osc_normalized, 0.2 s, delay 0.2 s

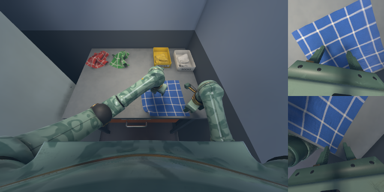R 351 -265 850, 9 0 -100, 70 -71 6, 44. L 471 -90 846, 24 -17 -96, -57 -82 0, 70. Base. Head 0 60. Camera 123 0 1385, 50 0 -87, 0 -100 0

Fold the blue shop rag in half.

[0.000, 0.000, 0.000, 0.000, 0.000, 0.000, 0.20, -0.001, -0.002, 0.000, 0.000, 0.000, 0.000, -0.27, 0.014, 0.029, 0.000, 0.000, 0.000]
